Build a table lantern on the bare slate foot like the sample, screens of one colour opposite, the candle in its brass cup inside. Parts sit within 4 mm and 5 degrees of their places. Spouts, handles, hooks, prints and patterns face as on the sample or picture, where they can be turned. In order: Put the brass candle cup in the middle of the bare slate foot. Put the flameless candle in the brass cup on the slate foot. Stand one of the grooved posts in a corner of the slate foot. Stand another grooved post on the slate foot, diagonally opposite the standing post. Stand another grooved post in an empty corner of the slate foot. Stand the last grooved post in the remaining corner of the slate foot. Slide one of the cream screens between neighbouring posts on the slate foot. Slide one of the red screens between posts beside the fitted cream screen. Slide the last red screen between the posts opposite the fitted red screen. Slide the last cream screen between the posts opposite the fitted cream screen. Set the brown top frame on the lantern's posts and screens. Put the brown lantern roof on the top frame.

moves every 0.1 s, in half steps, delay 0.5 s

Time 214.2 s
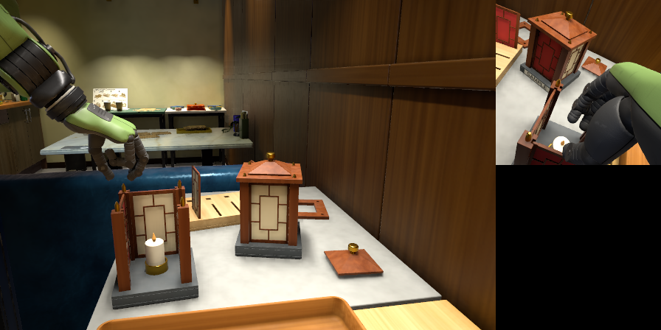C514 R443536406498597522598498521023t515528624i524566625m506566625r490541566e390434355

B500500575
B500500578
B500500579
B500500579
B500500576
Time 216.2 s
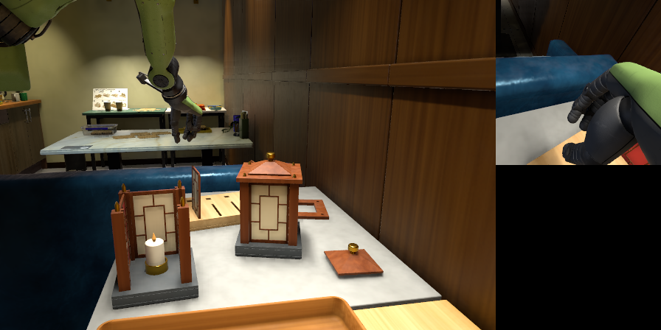C514 R453535500483597515557498582023t515528624i524566625m506566625r490541566e449434425

R570504497498522504500
R584504496498526504500
R597504493498532504500
R601502493498534502500
R601502493498534502500
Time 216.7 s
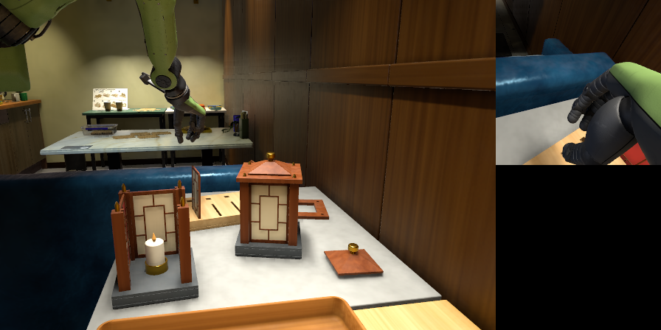C514 R458536500483597515562498578023t515528624i524566625m506566625r490541566e449433427

R599502493498532502500
R595502492498532500500
R580502495500528500500
R564502496500522500500
R546502497500516498500
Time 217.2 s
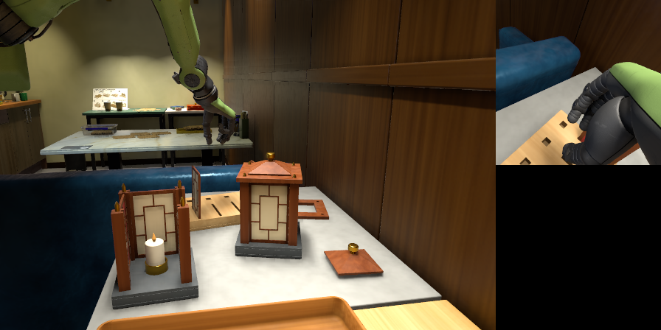C514 R483537498484597518581502559023t515528624i524566625m506566625r490541566e451432436

R530500498500510498500
R514500499
hold
hold
hold
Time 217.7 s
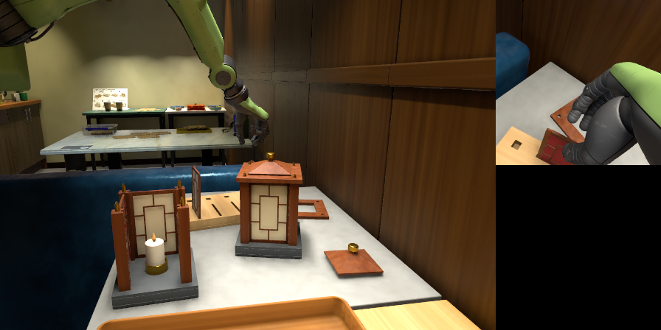C514 R504537497487597521593504537023t515528624i524566625m506566625r490541566e453434446

R500504502
R500516502e500516502
R500532500e500534498
R500548500e500546502
R502556500e501550508
R502558500e501550510
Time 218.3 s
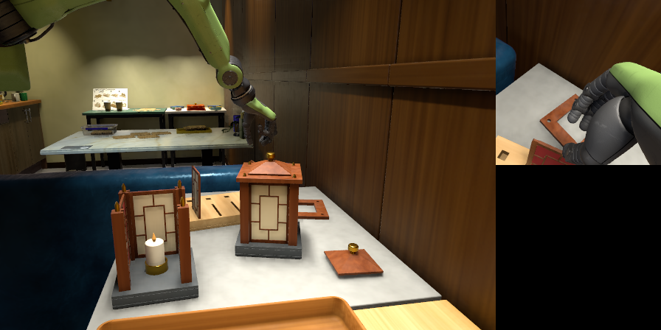C514 R507537497489597522594503534023t515528624i524566625m506566625r490541566e453435448

R500550502e502546504
R500546502e500544502
R500540500e498542496
R502526500e499532492
R500510500e498514494
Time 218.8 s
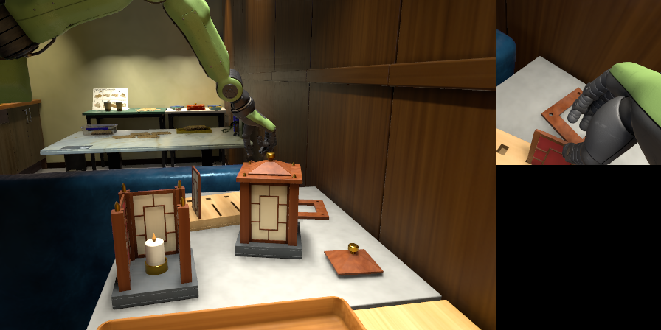C514 R507548497489597521594504534023t515528624i524566625m506566625r490541566e453447448

Re500500498
hold
hold
hold
Rt500505500i499496500m500496500
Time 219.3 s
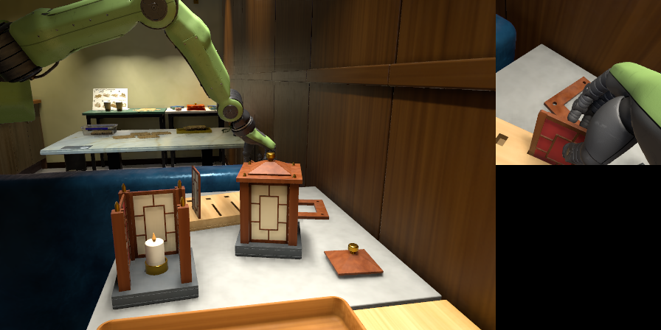C514 R507558497489597522594503534023t515528624i524566625m506566625r490541566e453456447

hold
Rm500496500
Rt500504500i500496500m500496500
Rt500504500m500496500
Rt500504500i500496500m500496500
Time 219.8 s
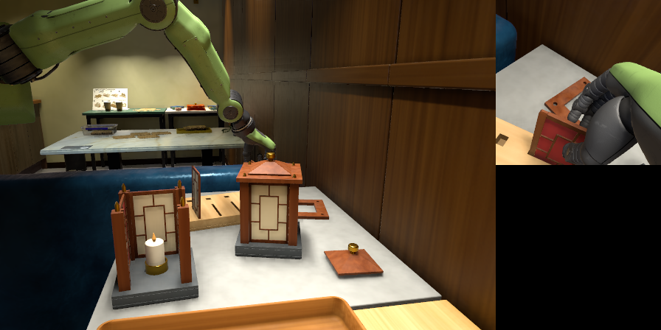C514 R507558497489597522594503534023t515528624i524566625m506566625r490541566e453456447

Rt500504500i500496500m500496500
Rt500504500i500496500m500496500
Rt500504500i500496500m500496500
Rt500499500i500496500m501500500
Rt500502499i500499500m500499500
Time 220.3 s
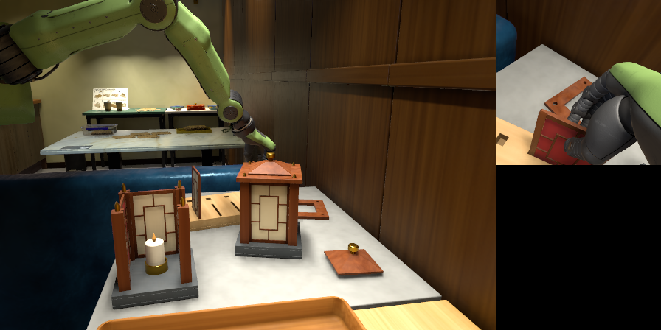C514 R507558497489597522594503534009t515535624i524559625m506559625r490541566e453456447

R500500500t501510497i499498499m500497498r500500499
Rt502517494i499495497m499493496r500500497
Rt502518493i498493497m499492496
Ri498492497r500500497
Rr500500497
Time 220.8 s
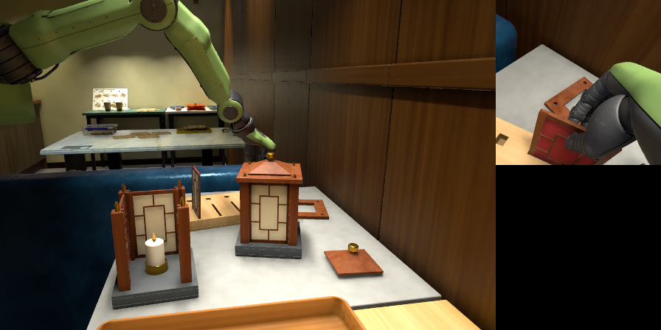C514 R507558497489597522594503534003t515537625i524555626m506555625r490541566e453456447

Rt502515494
Rr500500497
hold
R500498500m500492496r500501497
R500492500e500490502
